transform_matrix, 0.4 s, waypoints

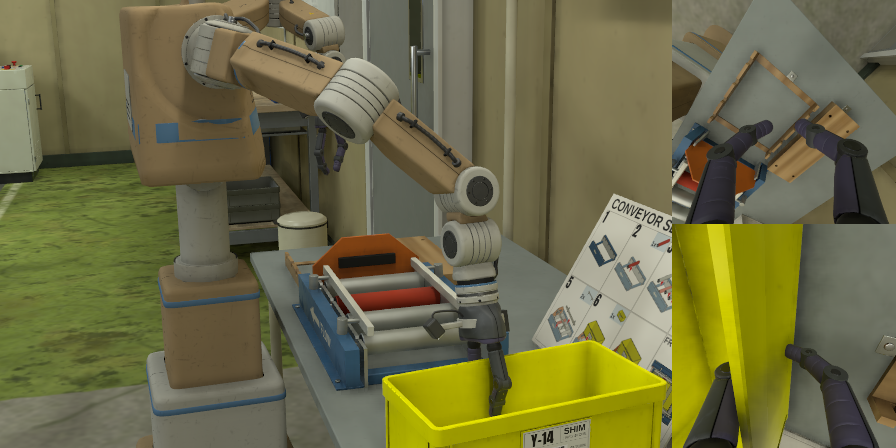R 320 -651 50, 2 -27 -96, -8 96 -28, 0, tips 0 -7 145, 0 7 146. L 337 271 236, 0 0 -100, 77 64 0, 24, tips 0 21 146, 0 -20 147. Base. Camera -177 -1708 613, 25 94 -24, 96 -26 -3
right matrix: -0.997 -0.075 0.024 0.320 -0.079 0.958 -0.275 -0.651 -0.002 -0.276 -0.961 0.050; gripper: 0.000; thumb: 0.000 -0.007 0.145; index: 0.000 0.007 0.146
left matrix: -0.638 0.770 -0.001 0.337 0.770 0.638 -0.002 0.271 -0.001 -0.002 -1.000 0.236; gripper: 0.024; thumb: 0.000 0.021 0.146; index: 0.000 -0.020 0.147
base: 0.000 0.000 0.000

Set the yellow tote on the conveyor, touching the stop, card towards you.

right matrix: -0.997 -0.075 0.025 0.320 -0.079 0.957 -0.278 -0.652 -0.003 -0.279 -0.960 0.074; gripper: 0.001; thumb: 0.000 0.025 0.123; index: 0.000 -0.035 0.111
left matrix: -0.638 0.770 -0.001 0.337 0.770 0.638 -0.002 0.271 -0.002 -0.002 -1.000 0.236
base: 0.000 0.000 0.001
